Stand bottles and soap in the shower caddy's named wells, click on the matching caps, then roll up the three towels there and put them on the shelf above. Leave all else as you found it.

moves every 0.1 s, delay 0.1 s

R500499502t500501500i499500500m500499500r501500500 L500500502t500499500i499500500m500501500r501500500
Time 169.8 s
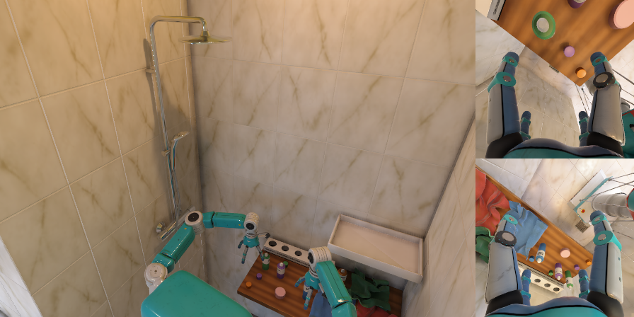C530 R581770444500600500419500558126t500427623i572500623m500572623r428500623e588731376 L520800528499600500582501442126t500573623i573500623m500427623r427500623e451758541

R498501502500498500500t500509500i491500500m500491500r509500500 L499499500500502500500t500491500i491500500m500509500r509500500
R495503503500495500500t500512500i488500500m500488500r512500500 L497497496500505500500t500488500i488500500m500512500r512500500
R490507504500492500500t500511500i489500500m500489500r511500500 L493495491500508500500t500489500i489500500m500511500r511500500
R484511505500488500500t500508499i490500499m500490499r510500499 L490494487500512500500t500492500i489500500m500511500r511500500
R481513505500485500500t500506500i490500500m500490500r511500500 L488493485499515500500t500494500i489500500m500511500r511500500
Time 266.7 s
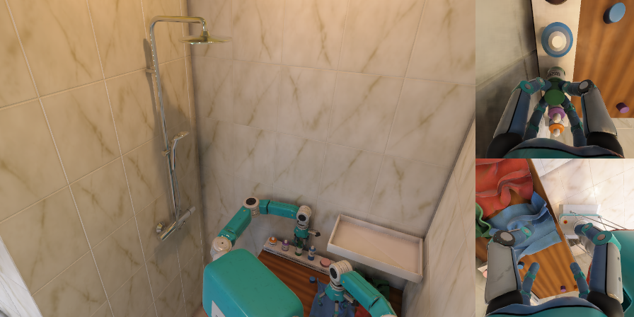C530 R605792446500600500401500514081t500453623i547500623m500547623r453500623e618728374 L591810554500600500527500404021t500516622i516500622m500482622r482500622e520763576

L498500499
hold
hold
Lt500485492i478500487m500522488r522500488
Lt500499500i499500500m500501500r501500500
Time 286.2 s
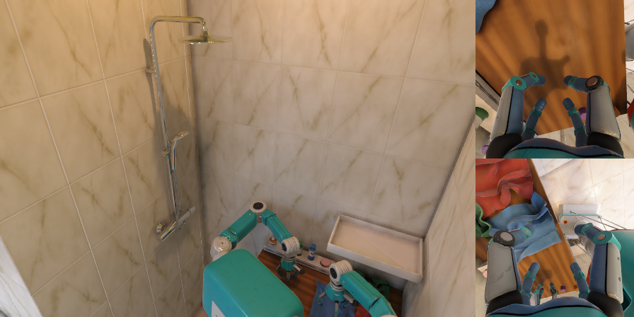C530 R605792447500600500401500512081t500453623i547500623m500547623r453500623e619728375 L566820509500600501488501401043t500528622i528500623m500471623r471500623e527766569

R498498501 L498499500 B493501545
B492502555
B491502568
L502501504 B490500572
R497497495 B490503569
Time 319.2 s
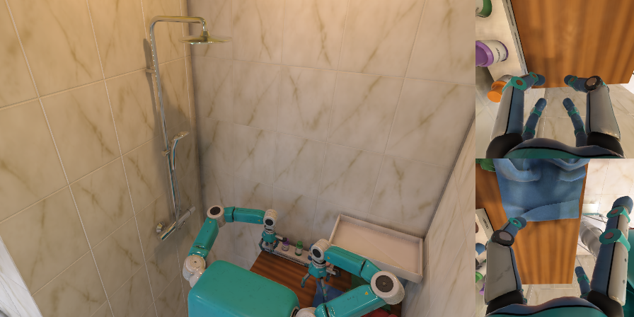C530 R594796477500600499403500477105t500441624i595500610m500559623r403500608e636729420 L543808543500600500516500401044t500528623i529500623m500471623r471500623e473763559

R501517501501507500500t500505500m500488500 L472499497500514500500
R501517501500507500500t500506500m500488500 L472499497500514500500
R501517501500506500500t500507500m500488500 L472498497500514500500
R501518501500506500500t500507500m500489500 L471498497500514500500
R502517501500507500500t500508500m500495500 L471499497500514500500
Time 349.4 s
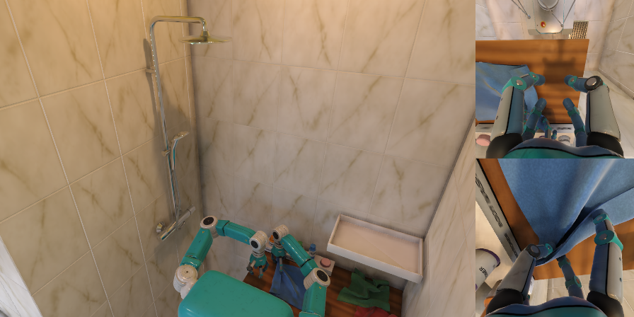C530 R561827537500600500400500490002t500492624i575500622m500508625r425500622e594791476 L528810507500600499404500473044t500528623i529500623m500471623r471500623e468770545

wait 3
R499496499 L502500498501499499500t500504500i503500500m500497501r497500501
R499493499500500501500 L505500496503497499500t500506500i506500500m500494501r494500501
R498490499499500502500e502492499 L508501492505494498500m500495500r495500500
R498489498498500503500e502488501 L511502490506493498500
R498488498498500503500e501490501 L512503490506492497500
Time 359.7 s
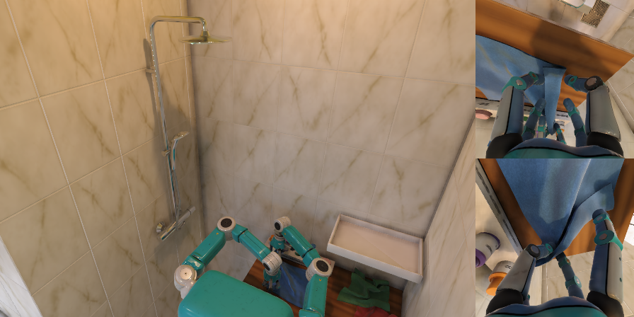C530 R557816536490599494401489490002t500493624i575500622m500508625r425500622e594776477 L546816496507596525417520449037t500525623i526500624m500474623r474500623e490762532

R491512503501500498500 L504501502495506502500t500497500i496500500m500503500r503500500
R492511503502500498500 L503500502494507502500t500493497i489500496m500510496r510500496
R492512503502500498500 L503499501494507502500t500486494i481500490m500519491r519500491
R493513502502500498500 L504500501495507502500t500499500i498500500m500501500r501500500
R494513502502500497500 L504501502495507503500t500497499i494500498m500505498r506500498
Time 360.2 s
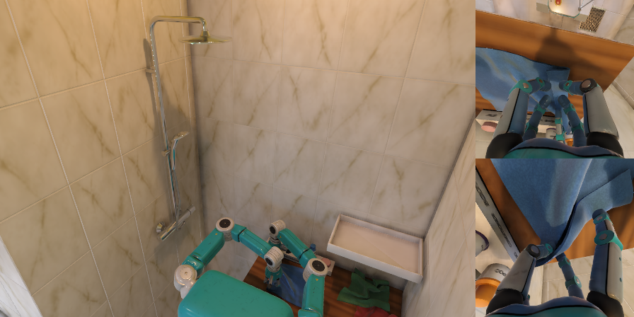C530 R552823539493600496401493490002t500493624i575500622m500508625r425500622e590779478 L548817497505599514410511458008t500512618i509500617m500490617r490500617e489765534

R494513501 L503500502495507503500t500509504i513500506m500488506r488500506
R494514501501500498500 L503500501494506502500t500507503
R495514501502500497500 L503500501494506502500i510500504
R496513500502500497500 L504500502495506502500
R496510499502500498500 L503500501496505502500
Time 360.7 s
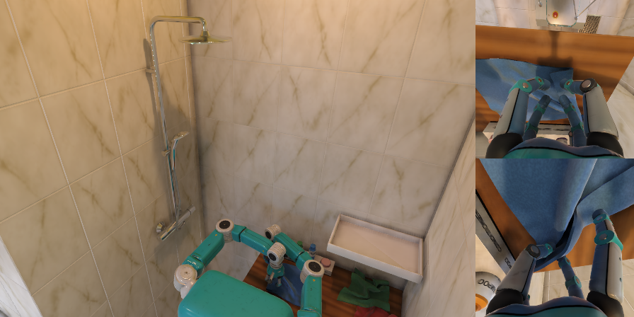C530 R550832540499600499401499490002t500492624i575500622m500508625r425500622e588782479 L550818498501600503405502469028t500521623i520500623m500479623r480500623e488768535

R498506500 L502500500497504501500
R499502500
R499500499
hold
hold
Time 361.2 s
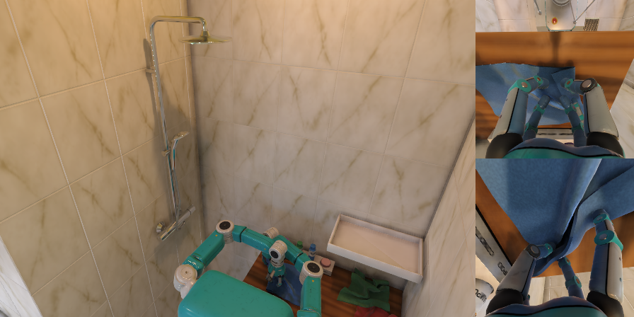C530 R549834540499600500401500490001t500492624i575500622m500507624r425500622e587783479 L551818498500600500404500473029t500521623i521500623m500479623r479500623e488769535

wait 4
R500499500500500499500t500518488i502500499m500475481r498500499
Rt500506494i510500495m500489491r490500495
Rt500492498i516500490m500507497r486500491
Rt500487499m500513499r483500489
R499498499t500486500i511500492m500515500r487500491
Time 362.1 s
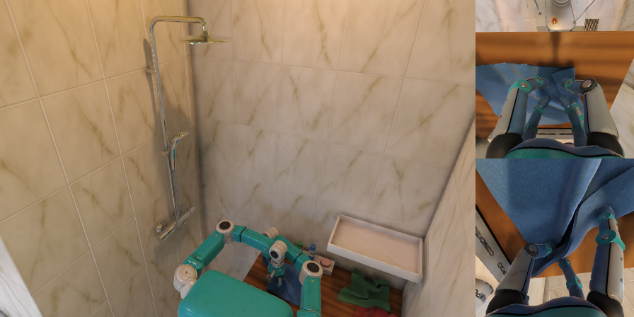C530 R549834540500600500401500490007t500489622i586500616m500509622r415500616e587783479 L551818498500600500404500473029t500521623i521500623m500479623r479500623e488769535

Rt500491501i508500494m500511501r492500494
Rt500497501m500505501
Rt500500501m500501501
Rt500501500r498500498
hold
hold
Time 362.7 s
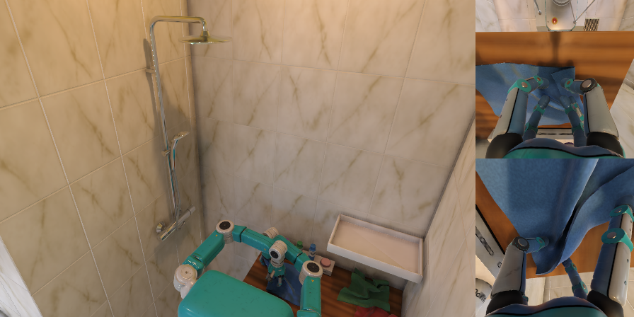C530 R549834540500600500401500490029t500479623i596500609m500522623r405500610e587783479 L551818498500600500404500473029t500521623i521500623m500479623r479500623e488769535

R500496499
R500492499
R500487500
R500484500
R501482500
R501482500500499500500
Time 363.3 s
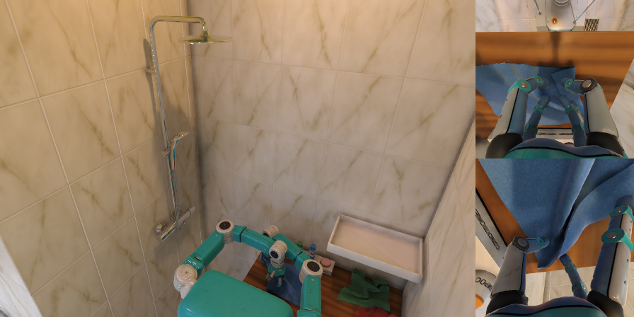C530 R549829540500600500401500490029t500479623i596500609m500522623r405500610e587780479 L551818498500600500404500473029t500521623i521500623m500479623r479500623e488769535

R501485500500495500500
R502488500500490500500
R503490500500486500500
R503491500500483500500
R503492500500482500500
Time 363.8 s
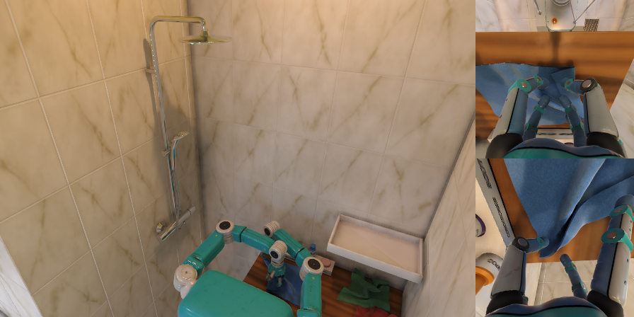C530 R551822541500600500404500474029t500479623i596500609m500522623r405500610e587776479 L551818498500600500404500473029t500521623i521500623m500479623r479500623e488769535

R503492500500483500500
R503492500501483500500
R504492500501482499500
R504493500500482499500
R503494500500482500500
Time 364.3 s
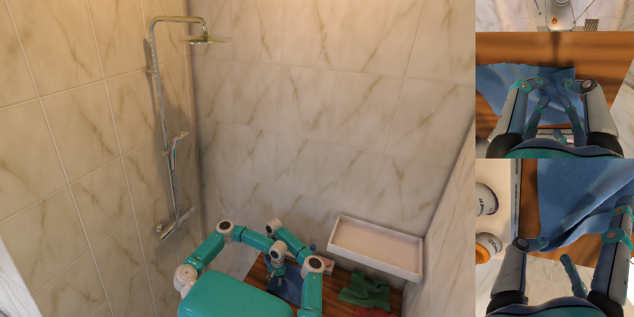C530 R553819541500600500418500443029t500479623i596500609m500522623r405500610e588774479 L551818498500600500404500473029t500521623i521500623m500479623r479500623e488769535

R502496500500483500500
R502497499500483500500
R501498499500482500500
R501498499500482500500
R501498500500483499500
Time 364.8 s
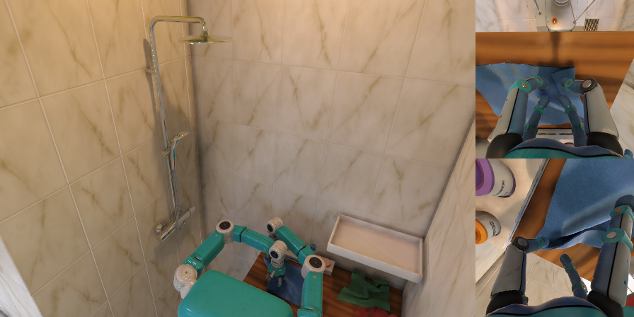C530 R554818541500600500441500419029t500479623i596500609m500522623r405500610e588773479 L551818498500600500404500473029t500521623i521500623m500479623r479500623e488769535

R501498500501483499500
R501498499501482500500
R502498499500482500500
R501498499500483500500
R501498499500483500500
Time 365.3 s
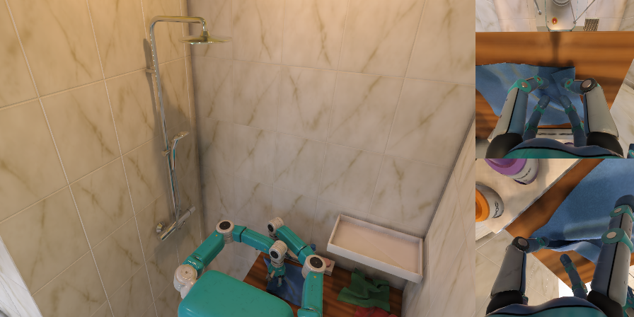C530 R555817541500600500470500405029t500479623i596500609m500522623r405500610e589773478 L551818498500600500404500473029t500521623i521500623m500479623r479500623e488769535

R501498499500483500500
R502498500500482500500
R501498500500482500500
R501498499500483500500
R501498499501483499500
